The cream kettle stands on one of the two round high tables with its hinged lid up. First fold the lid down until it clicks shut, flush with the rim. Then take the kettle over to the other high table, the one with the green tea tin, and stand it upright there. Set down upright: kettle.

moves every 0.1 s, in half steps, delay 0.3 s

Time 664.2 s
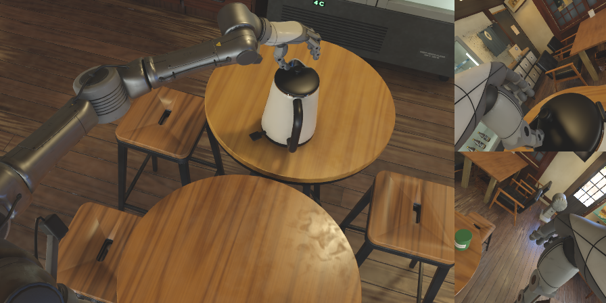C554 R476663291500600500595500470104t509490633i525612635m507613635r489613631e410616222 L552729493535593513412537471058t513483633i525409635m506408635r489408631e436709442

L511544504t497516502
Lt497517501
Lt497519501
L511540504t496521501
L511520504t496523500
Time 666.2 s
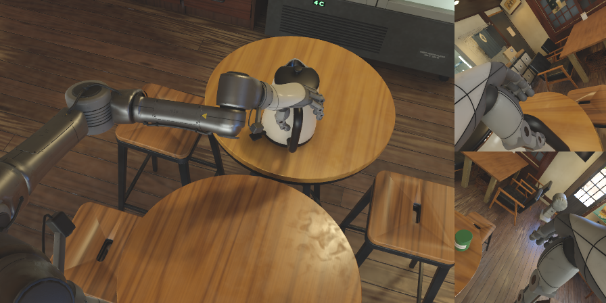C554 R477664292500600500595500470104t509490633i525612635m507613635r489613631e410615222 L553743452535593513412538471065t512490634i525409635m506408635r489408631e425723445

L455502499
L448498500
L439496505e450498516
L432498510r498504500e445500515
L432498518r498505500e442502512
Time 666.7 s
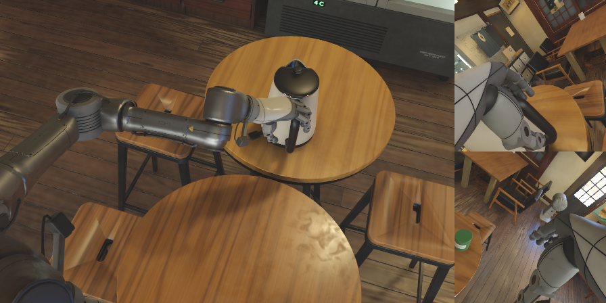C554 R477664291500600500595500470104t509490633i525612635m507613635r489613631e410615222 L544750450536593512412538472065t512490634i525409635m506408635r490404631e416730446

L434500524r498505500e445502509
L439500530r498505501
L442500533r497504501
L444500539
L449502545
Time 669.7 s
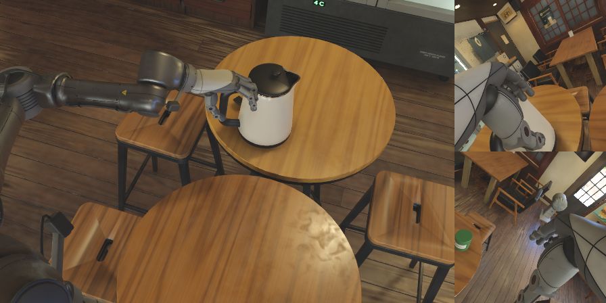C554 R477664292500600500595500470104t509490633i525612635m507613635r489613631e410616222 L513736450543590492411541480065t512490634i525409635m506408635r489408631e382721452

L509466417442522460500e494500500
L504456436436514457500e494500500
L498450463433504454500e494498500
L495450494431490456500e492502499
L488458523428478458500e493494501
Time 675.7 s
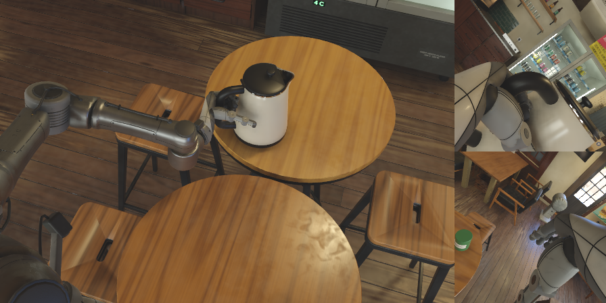C554 R477664291500600500595500470104t509490633i525612635m507613635r489613631e410616222 L519754482594500533533500406044t506532623i520468592m507475574r491474570e399731449

Li500498494
Li500498494
Li501497494
L500490500503498495500i501497495e509502498
L499482498508498488500i501497495
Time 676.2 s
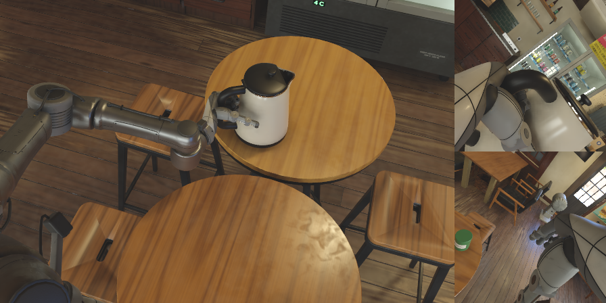C554 R477664291500600500595500470104t509490633i525612635m507613635r489613631e410616222 L520753481594500533533500406046t506532623i520465583m507475574r491474570e400731449

L499474498513500484500i500496495
L497468497516500482500i500496495
L497460497515500480500i500496496
L497454497515500480500i501496496
L497446497515500480500
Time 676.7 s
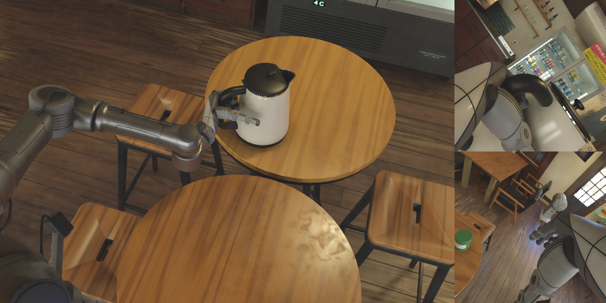C554 R477664292500600500595500470104t509490633i525612635m507613635r489613631e410616222 L520749481594489533533504406049t506532623i521459573m507475574r491474570e400733448

L496436495513500481500i502497494
L495426494511500483500i503498493e510490502
L492432494510500487500i503498492e511486504
L493446495505500491500i502498492e510488502
L496462498e508494501
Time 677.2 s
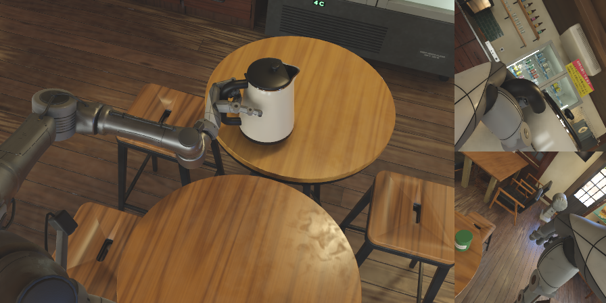C554 R478664292500600500595500470104t509490633i525612635m507613635r489613631e410616222 L521739482592475531534510406050t506532623i522457573m507475574r491474570e401735448

L499474498i500497493e510498499
Li499497494e509504498
R495498497
L495490497i500496495
L493488495499500493500
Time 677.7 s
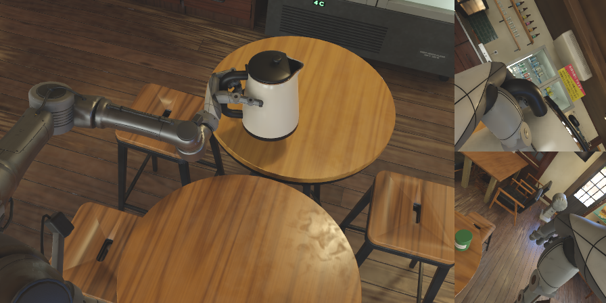C554 R477664292500600500595500470104t509490633i525612635m507613635r489613631e410616221 L520731481591471530534512407049t506532623i521459572m507475574r491474570e401730449

Li502496496
L501486489498502494500i503496496
L513476476499510496500i503496496
L525464455500518494500i503496495
L533456433500528494500i503497495e517476504
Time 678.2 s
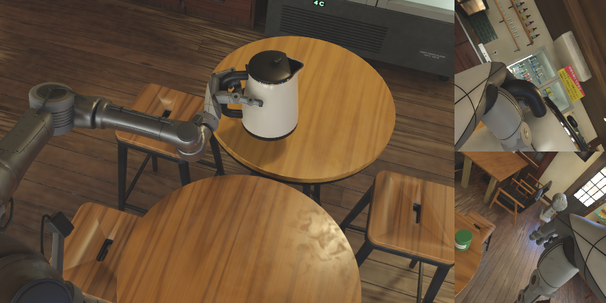C554 R477664292500600500595500470104t509490633i525612635m507613635r489613631e410616221 L520730481591470529534512407049t506532623i522458573m507475574r491474570e401731449

L534454419502534496500i502497494e511470507
L530454412502538496500i501497493
L522460411502538496500i500498493
L516466413502540499500i499497493
L512470414502540499500i498497493
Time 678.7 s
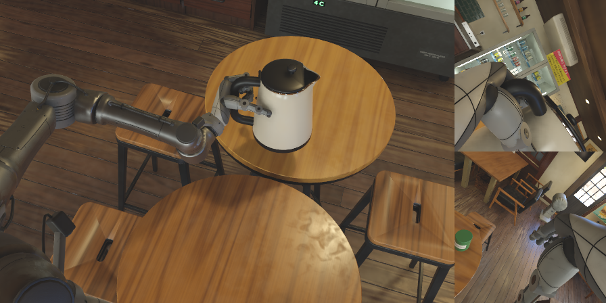C554 R477664292500600500595500470104t509490633i525612635m507613635r489613631e410616221 L529722464595469507511513402049t506532623i523458573m507475574r491474570e403724451

L507474415502540499500e500474506
L503478414502540499500i500497494e497478505
L499480412502540499500i502497494
L495484410500538497500i503497495
L491490411500538497500i504497495
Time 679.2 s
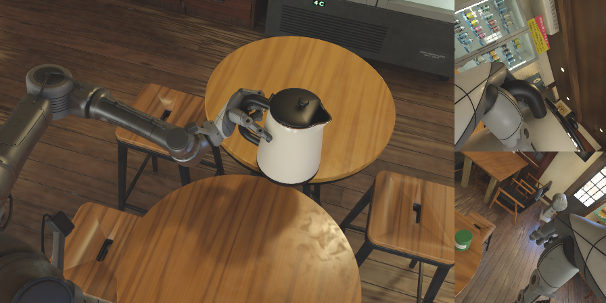C554 R477664292500600500595500470104t509490633i525612635m507613635r489613631e410616221 L533718443593471477480516403049t506532623i520459572m507475574r491474570e402719452

L486498412502540499500i504496496
L485504414502540499500
L482514413500540500500
L478526411500538500500i500496496
L476542418500536500500t500499500i499496495
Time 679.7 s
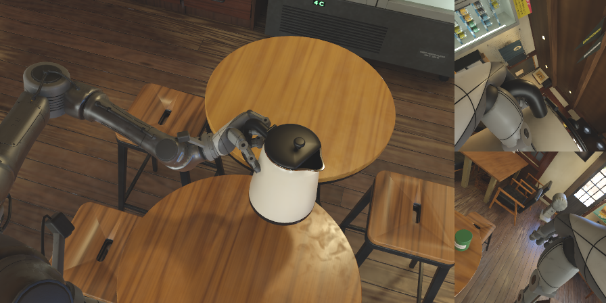C554 R477664292500600500595500470104t509490633i525612635m507613635r489613631e410616222 L532718417578473443446519418049t506532623i523459573m507475574r491474570e400719452

L477558433499532498500i498496495
L483568454498526501500t500498501i498496494
L488566476t500496503e494564477
L492556491500504506500t501494505i501497494e498528488
L496544495500500513500e503498500
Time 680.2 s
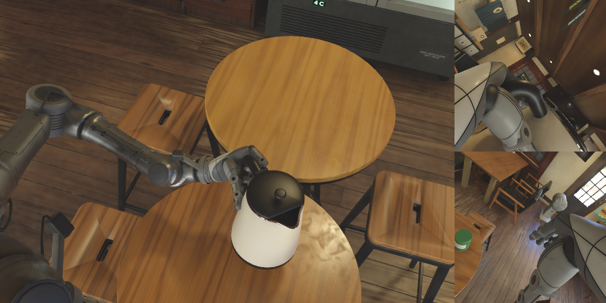C554 R477664291500600500595500470104t509490633i525612635m507613635r489613631e410616222 L527729398559475423426520436050t506533622i521458573m507475574r491474570e398732449

L497536497501500517500t500503498i502496495e506476510
L497528497503500519500t499509495i503497495e511456517
L496522495503500519500i504497494e515446518
L496522495504500520500t500504498i504497494e520440517
L499524496504500520500i502497494e521440516
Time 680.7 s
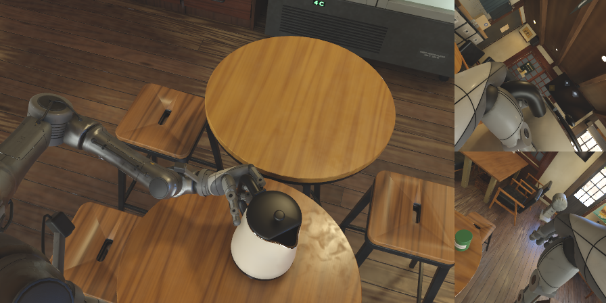C554 R477664292500600500595500470104t509490633i525612635m507613635r489613631e410616222 L527745397559484421422513439046t506529625i522458573m507475574r491474570e398735448

L500522497504500520500t499505497i500496495e522450510
L500518497503500516500i497495496e516462507
Li496495497e511476504
Li497494497e508490501
Li498495497e500502500
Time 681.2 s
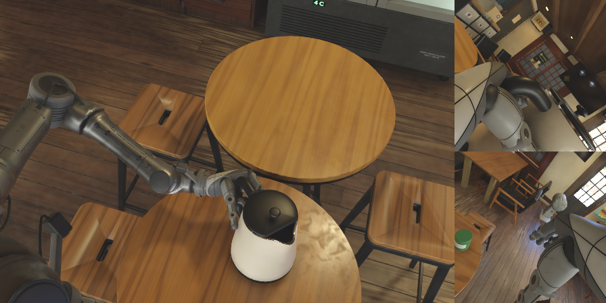C554 R477664291500600500595500470104t509490633i525612635m507613635r489613631e410616222 L527750396561496421421504439047t507528625i523456569m507475574r491474570e402723451

Lt500503498i500498498e499510498
Li502501497e494510500
L497500503i504503498e499510498
Li504505497e499510498
Li499504504m498495517r498497516e494510500
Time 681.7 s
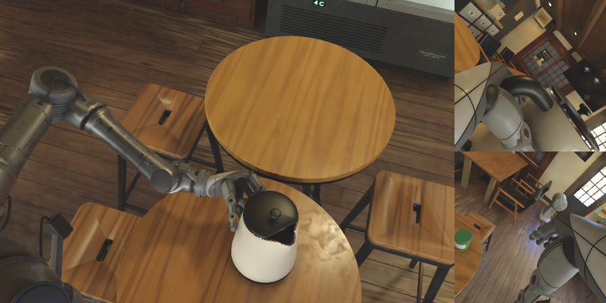C554 R477664291500600500595500470104t509490633i525612635m507613635r489613631e410616222 L527751396561498420420503439052t506532623i521452569m507475574r491474570e403720451

Li496501508m498496518e497506500
Li497498512m499494518r498495517e497504500
L496502498501500504500i497499509m500491517r499493516e502504499
Li499503505m500490517r500494513e502504499
Li500505503m500488517r500496510
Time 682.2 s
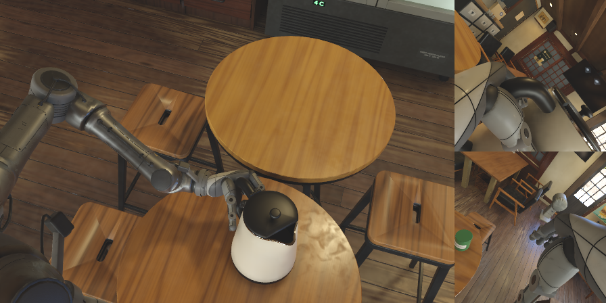C554 R477664292500600500595500470104t509490633i525612635m507613635r489613631e410616222 L527751397561497421421502439052t506532622i520456577m505471592r489471587e402721451

Li500505503m501487516
R499500496 L501496492i500503504m501485514
Li500503505m500487513
Li500502506m499493508
Li500502506m499503500
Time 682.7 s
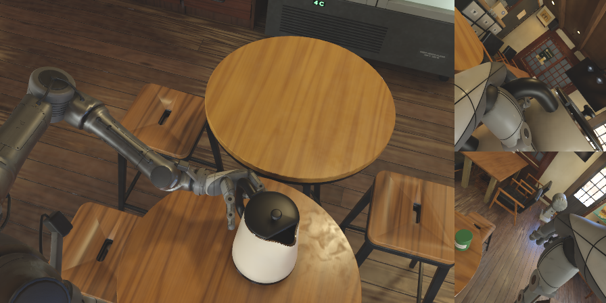C554 R477664292500600500595500470104t509490633i525612635m507613635r489613631e410616222 L526752397561499421421501439055t506532622i519461584m507460608r489465602e402721452

Li500501506m497511492
Li500501506
L493498504i500500507
R494498500 L483500520501500502500i500500507m498504497
L476500528501500504500i501500506
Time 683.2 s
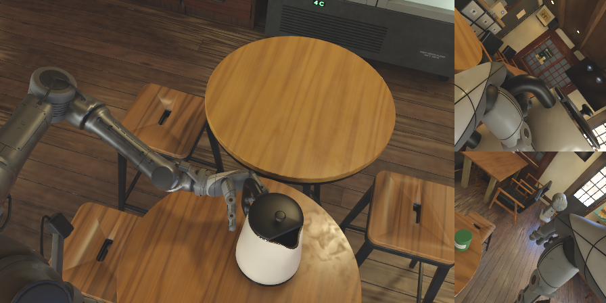C554 R477664291500600500595500469104t509490633i525612635m507613635r489613631e410616222 L527751396560498420420501440052t506532622i519465595m503463608r489465602e402721451

L478498526i501500505m498502498
R496498498 L484496516i500500504
L492498509i500500503
hold
Li500501499
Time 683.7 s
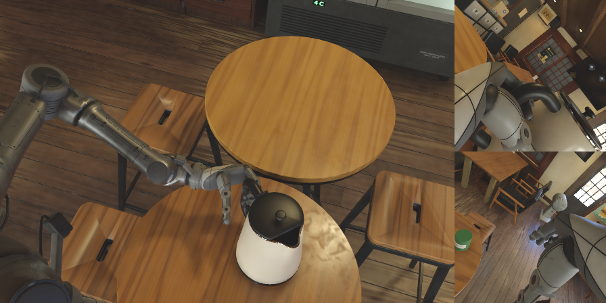C554 R477664291500600500595500470104t509490633i525612635m507613635r489613631e410616222 L524752401560500420420500440051t506532622i520464606m501466606r489465602e398719452

Li499502497r501500500
L493496504i499501498m500501499
L490496506i500500501m500500499r499500500
L485496513i501499501m500499500r499500500
L480498522i501499501r500499501
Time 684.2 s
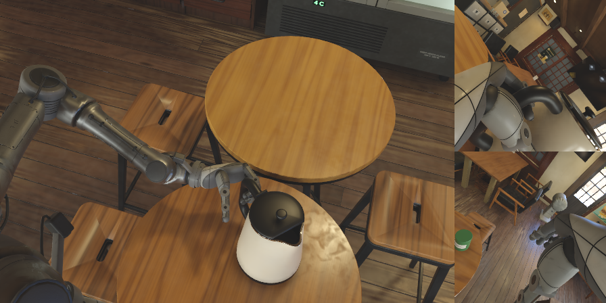C554 R477664292500600500595500470104t509490633i525612635m507613635r489613631e410616222 L523752402560500420420500440051t506532622i520464607m501466606r489465602e397720452

L473496536i500499500r500499500
L466494550i500499500m500499500r500499500
L458488559t501490506i504479517m505484515r499483515e434538490
L449484564t502485508i507457524m507471520r500462523e423548483
L449476564t502484508i506440519m505463521r500446520e425548479
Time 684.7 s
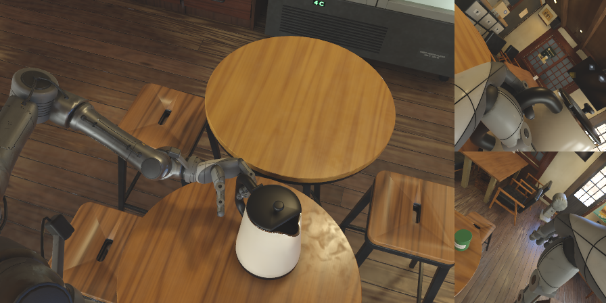C554 R477664291500600500595500470104t509490633i525612635m507613635r489613631e410616222 L519752408560500420420499440053t506532622i520461609m501465607r489462605e388724452

L452468561502498499500t501489505i500448506m503461513r500449508e441514489
L460462546t501493502i498470500m499459505r501462501e465464506
L472464529t501496502i498492501m497465502r500482500e486440514
L483472514i499498501m498479501r500493501e496454511
L491484505m499491501r500499501e498482504
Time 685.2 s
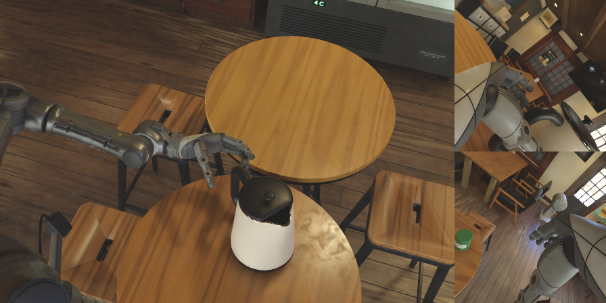C554 R477664292500600500595500470104t509490633i525612635m507613635r489613631e410616222 L509747422561500421421500439093t508514632i526393635m509416634r488399631e373730449

R496498498 Le501496502
hold
hold
hold
L497498497
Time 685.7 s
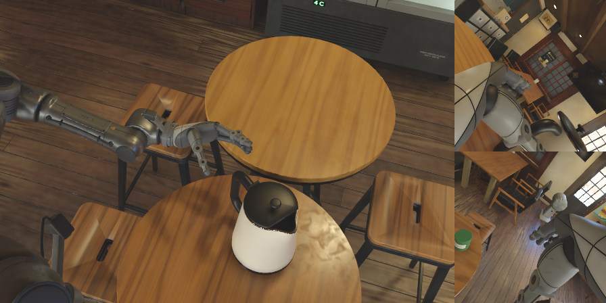C554 R477664291500600500595500470104t509490633i525612635m507613635r489613631e410616222 L506742425561500421421500439104t509510633i525389635m506387636r489387631e370722451

hold
hold
hold
hold
hold
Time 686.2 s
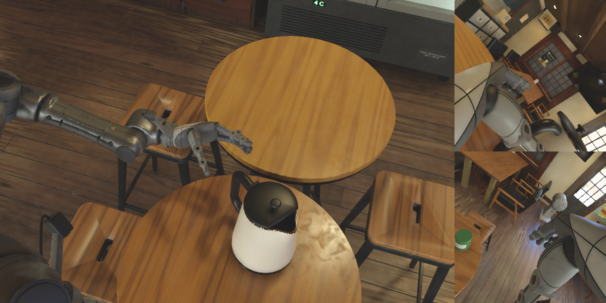C554 R477664291500600500595500470104t509490633i525612635m507613635r489613631e410616222 L506742425561500421421500439104t509511633i525389635m506387636r489387631e370722451

hold
hold
hold
hold
hold
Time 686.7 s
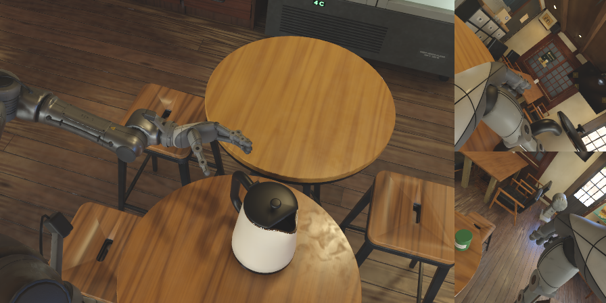C554 R477664292500600500595500470104t509490633i525612635m507613635r489613631e410616222 L506743425561500421421500439104t509511633i525389635m506387636r489387631e370722451

hold
hold
hold
hold
hold
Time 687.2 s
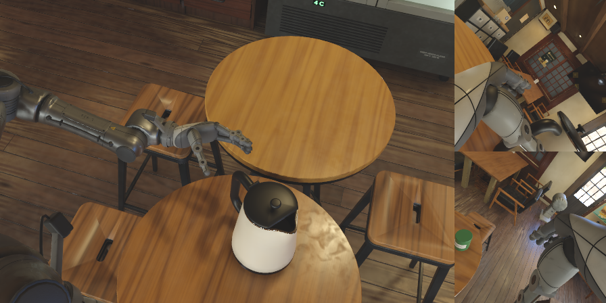C554 R477664292500600500595500470104t509490633i525612635m507613635r489613631e410616222 L506743425561500421421500439104t509511633i525389635m506387636r489387631e370722451

done
